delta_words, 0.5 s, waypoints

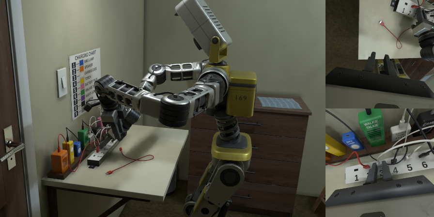R -260 619 1434, -66 74 14, 21 0 98, 15. L -152 459 1176, 17 94 31, 19 -34 92, 25. Base. Camera 672, 1 29 96, 100 -3 0

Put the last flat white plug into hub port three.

R right 2 down 18 tipright 1 close 15 L left 1 down 1 tipaway 0 B500500500
